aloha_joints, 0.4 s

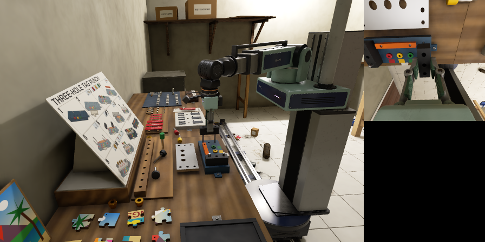R joints -34 89 45 48 0 -89 34, 509 308 101, 0 0 -100, 1 -100 0, 25. Torso joints 687. Base. Camera 648 1079 443, -3 -93 -37, -100 5 -3
[-0.593, 1.556, 0.045, 0.048, -0.002, -1.559, 0.587, 0.26, 0.687, 0.000, 0.000, 0.000]

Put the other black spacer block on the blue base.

[-0.592, 1.551, 0.045, 0.048, -0.002, -1.554, 0.587, 0.16, 0.687, 0.000, 0.000, 0.000]
